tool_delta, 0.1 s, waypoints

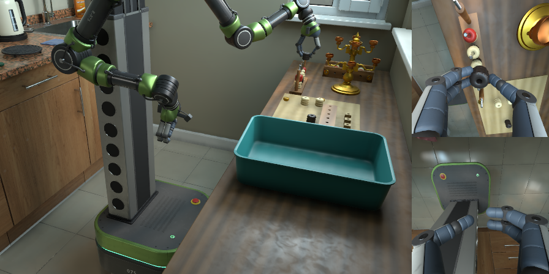R -126 634 1191, -12 99 3, -29 -1 -96, 19, tips 0 -19 130, 12 18 131, -12 17 130. L 503 443 1750, 0 100 -1, 81 0 -59, 26, tips 0 22 145, 12 -21 146, -12 -22 146. Base. Camera 1376, 1 46 89, 100 -3 0

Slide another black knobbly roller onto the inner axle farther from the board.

R500501500500500500499t500500500i500500499m500500500 L526480504500501493486t500488496i500511497m500508498 B500500500
